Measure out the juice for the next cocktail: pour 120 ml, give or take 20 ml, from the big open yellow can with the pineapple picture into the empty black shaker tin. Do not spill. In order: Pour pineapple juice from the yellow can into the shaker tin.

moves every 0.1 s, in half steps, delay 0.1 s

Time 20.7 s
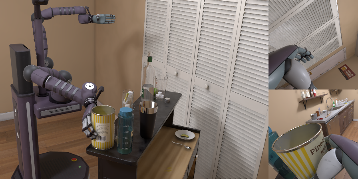C520 R474668560567559455446497416114t516474636i521610640m504610640r487610635l472606619e365631646 L450572831546490412411504454114t515524637i521391641m504391641r487390636l472389618e319581833

R494492508i500506496m500506496l500507496
R486482512t500495497i500506497m500505497r500505497l500508496
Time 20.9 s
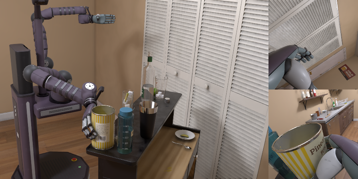C520 R474668560567559455446497416114t515470635i521614638m504614638r488615633l471613616e365630646 L450572831546490412411504454114t515524637i521391641m504391641r487390636l472389618e319581833

R473462520t500494496i500507496m500507496r500506496l499509494
R463440527
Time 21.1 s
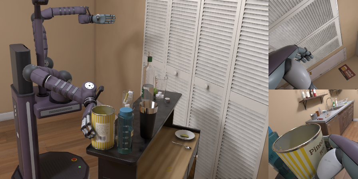C520 R472666561567559455446497416114t515467633i521618636m504617636r488618631l471619613e363629647 L450572831546490412411504454114t515524637i521391641m504391641r487390636l472389618e319581833

R456418533
R455404534500500497500l499504497
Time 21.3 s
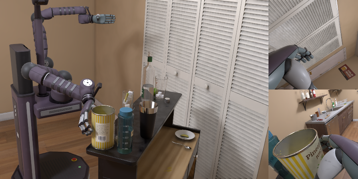C520 R469660564567559454446496416114t515463630i521622633m504622633r488622628l471620613e359625651 L450572831546490412411504454114t515524637i521391641m504391641r487390636l472389618e319581833

R458394534
R461390533501500496500l500504497
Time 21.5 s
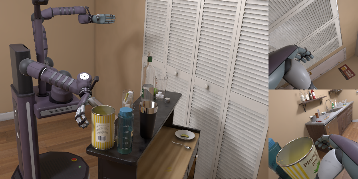C520 R465652566568558454446497416114t515463630i521622633m504622633r488623628l471621612e356620655 L450572831546490412411504454114t515524637i521391641m504391641r487390636l472389618e319581833

R465388531l500501499
R469390529502500497500
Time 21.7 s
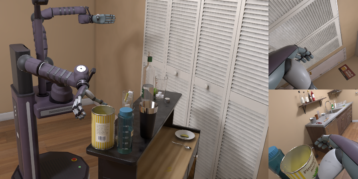C520 R461642569568557454446498416114t515463630i521622633m504622633r488623628l471623610e353616659 L450572831546490412411504454114t515524637i521391641m504391641r487390636l472389618e319581833

R476396527
R479410522500500497500
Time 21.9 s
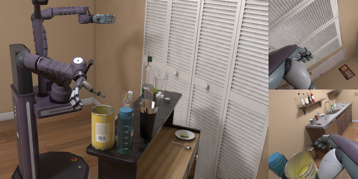C520 R459632572569557455446499416114t515463630i521622633m504622633r488623628l470623610e351613662 L450572831546490412411504454114t515524637i521391641m504391641r487390636l472389618e319581833

R485434517500500497500
R490456510
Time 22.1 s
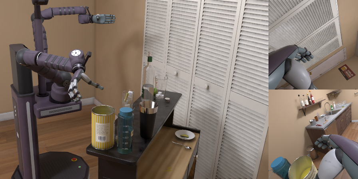C520 R457624573569556455446499416114t515463630i521622633m504622633r488623628l470623610e350611664 L450572831546490412411504454114t515524637i521391641m504391641r487390636l472389618e319581833

hold
R498490503
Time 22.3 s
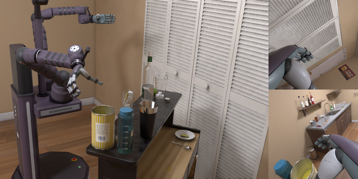C520 R456621574569556455446499416114t515463630i521622633m504622633r488623628l470623610e350610665 L450572831546490412411504454114t515524637i521391641m504391641r487390636l472389618e319581833

hold
hold
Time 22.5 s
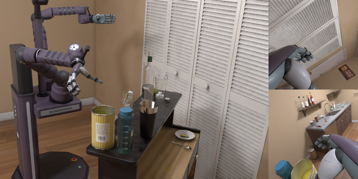C520 R456621574569556455446499416114t515463630i521622633m504622633r488623628l470623610e350610665 L450572831546490412411504454114t515524637i521391641m504391641r487390636l472389618e319581833

hold
hold
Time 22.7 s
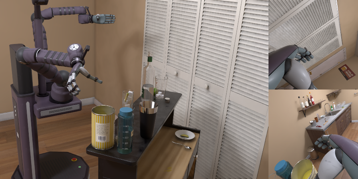C520 R456620574569556455446499416114t515463630i521622633m504622633r488623628l470623610e350610665 L450572831546490412411504454114t515524637i521391641m504391641r487390636l472389618e319581833

hold
R502500501
